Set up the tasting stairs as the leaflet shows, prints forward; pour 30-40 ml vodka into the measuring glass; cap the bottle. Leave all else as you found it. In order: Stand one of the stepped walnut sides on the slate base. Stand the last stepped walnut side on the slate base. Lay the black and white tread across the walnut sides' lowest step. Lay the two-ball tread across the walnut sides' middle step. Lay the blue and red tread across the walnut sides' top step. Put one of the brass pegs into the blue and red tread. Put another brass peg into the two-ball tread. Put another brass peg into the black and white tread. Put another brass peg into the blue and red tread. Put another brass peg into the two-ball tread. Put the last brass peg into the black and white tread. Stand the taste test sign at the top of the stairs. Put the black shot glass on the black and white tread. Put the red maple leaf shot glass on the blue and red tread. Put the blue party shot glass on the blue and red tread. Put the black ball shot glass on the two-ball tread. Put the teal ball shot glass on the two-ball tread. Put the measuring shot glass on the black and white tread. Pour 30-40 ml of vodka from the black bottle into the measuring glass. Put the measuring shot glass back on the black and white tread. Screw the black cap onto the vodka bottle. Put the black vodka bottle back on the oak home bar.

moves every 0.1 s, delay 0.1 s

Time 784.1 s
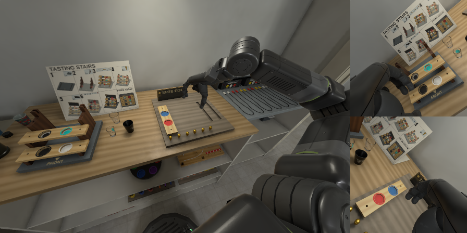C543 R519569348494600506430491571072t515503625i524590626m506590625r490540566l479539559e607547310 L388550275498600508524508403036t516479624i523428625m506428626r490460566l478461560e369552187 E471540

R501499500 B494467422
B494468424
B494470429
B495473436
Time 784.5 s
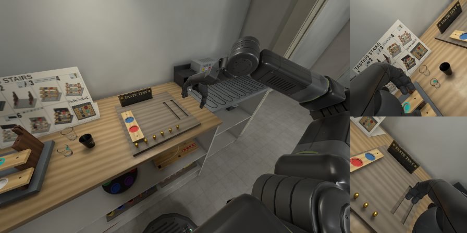C543 R519569348494600506430491571072t515503625i524590626m506590625r490540566l479539559e607547310 L387550275498600508524508403036t516479624i523428625m506428626r490460566l478461560e368552187 E471540

B496477447
B497480455
B498485466
B499490477
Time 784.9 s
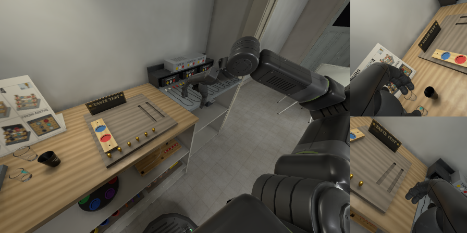C543 R519569348493600506430491571072t515503625i524590626m506590625r490540566l479539559e610547307 L387550275498600508524508403036t516479624i523428625m506428626r490460566l478461560e368552191 E471540

B499496490
hold
hold
hold
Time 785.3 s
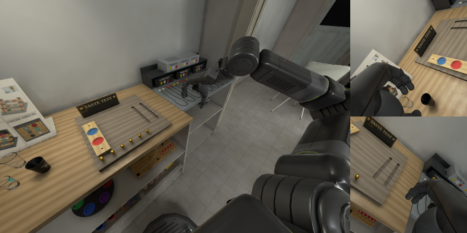C543 R519568348494600506430491571072t515503625i524590626m506590625r490540566l479539559e611547308 L387550275498600508524509403036t516479624i523428625m506428626r490460566l478461560e369552191 E471540

hold
hold
E504500
E522498
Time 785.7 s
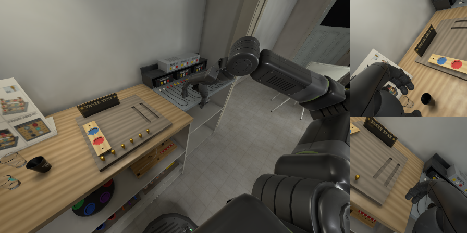C543 R519568348494600506430491571072t515503625i524590626m506590625r490540566l479539559e611547308 L387550275498600508524509403036t516479624i523428625m506428626r490460566l478461560e369552192 E471540

E551496
E585493
E616490
E638488
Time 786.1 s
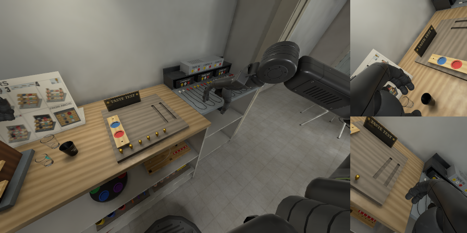C543 R546569340495600508448491585072t515503625i524590626m506590625r490540566l479539559e626548281 L401550299500600509502509400036t516479624i523428625m506428626r490460566l478461560e364553222 E484539

E648487
E645487
E630489
E604491
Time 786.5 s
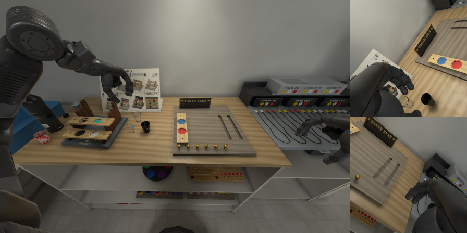C539 R603570293501600509506491599072t515503625i524590626m506590625r490540566l479539559e634549198 L461552343505600507444509417036t516479624i523428625m506428626r490460566l478461560e386554300 E520536

E569494
hold
hold
hold
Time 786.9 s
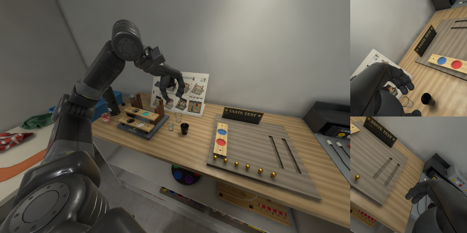C538 R618571260503600508536491593072t515503625i524590626m506590625r490540566l479539559e620550159 L497552349507600505422509438036t516479624i523428625m506428626r490460566l478461560e413555330 E537534

hold
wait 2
L503502501500501500500t499501500i500499500m500499499
L517513503500508501500t499507500i500493500m500493499
L532525505500515501500t499512501i500488501m500488500
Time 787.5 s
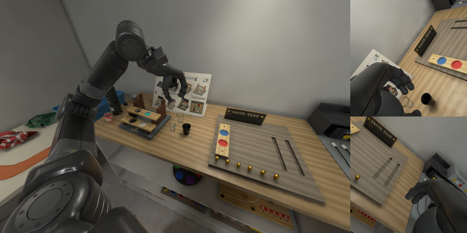C538 R618571259503600508536491593072t515503625i524590626m506590625r490540566l479539559e619550158 L498553349507600505422509439036t516479624i523428625m506427625r490460566l478461560e414555331 E537534

L540532506500519502500t500514500i500487500m500487500
L542533507500519502500
L542533507500519501500
L541532506500519501500t500502500
